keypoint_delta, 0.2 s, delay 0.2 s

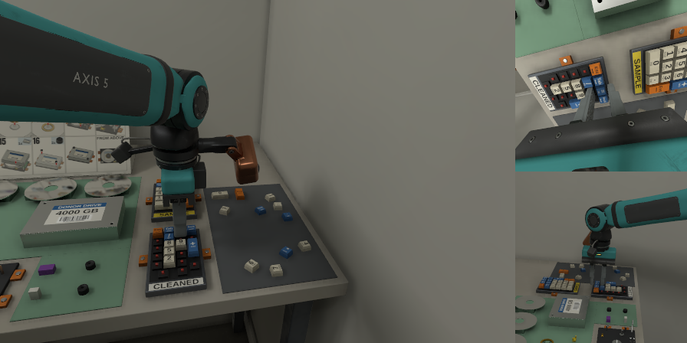R -113 345 466, 0 100 1, -24 -1 97, 25. Camera 379, 3 45 89, 100 -7 0

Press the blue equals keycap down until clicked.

R496498517499499501499499501
